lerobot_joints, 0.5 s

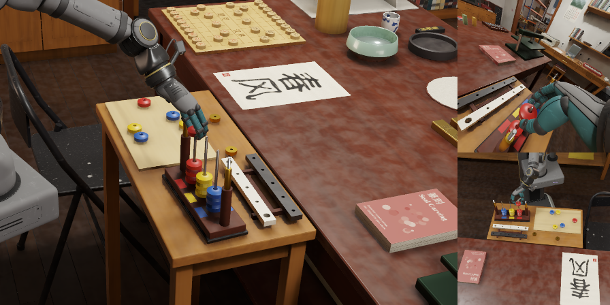R joints 30 2 10 120 130 -44 -63, 422 -226 158, 32 -5 -95, -13 -99 0, 29, tips 13 18 105, 20 60 105, 5 60 105. Torso joints 462. Base. Camera -472 -1236 944, 60 60 -53, 74 -67 6
{"j1.pos": 30.1, "j2.pos": 1.6, "j3.pos": 10.1, "j4.pos": 119.7, "j5.pos": 129.6, "j6.pos": -44.3, "j7.pos": -63.1, "grip.pos": 36, "thumb_x.pos": 12.7, "thumb_y.pos": 18.4, "thumb_z.pos": 104.6, "index_x.pos": 20.2, "index_y.pos": 60.2, "index_z.pos": 105.5, "middle_x.pos": 5.2, "middle_y.pos": 59.7, "middle_z.pos": 105.2, "t1.pos": 461.6, "forward.pos": 0.0, "left.pos": 0.0, "turn_left.pos": 0.0}

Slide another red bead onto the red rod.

{"j1.pos": 28.8, "j2.pos": 8.9, "j3.pos": 9.0, "j4.pos": 124.3, "j5.pos": 117.0, "j6.pos": -38.4, "j7.pos": -47.5, "grip.pos": 34, "thumb_x.pos": 12.7, "thumb_y.pos": 19.1, "thumb_z.pos": 104.4, "index_x.pos": 20.2, "index_y.pos": 60.0, "index_z.pos": 105.7, "middle_x.pos": 5.2, "middle_y.pos": 59.8, "middle_z.pos": 105.2, "t1.pos": 461.6, "forward.pos": 0.1, "left.pos": 0.2, "turn_left.pos": 0.0}
